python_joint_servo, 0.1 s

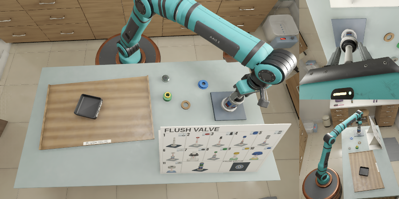R joints -7 22 65 0 92 -149, 869 96 1017, 0 0 -100, -40 -91 0, 54. Base. Camera 868 -363 1688, -31 20 -93, 60 80 -3
arm.servo_j([-0.118, 0.382, 1.141, 0.000, 1.612, -2.607])
arm.gripper.move(0.054)
base.move(0.000, 0.000, 0.000)

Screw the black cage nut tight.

arm.servo_j([-0.118, 0.383, 1.141, 0.000, 1.613, -2.852])
arm.gripper.move(0.026)
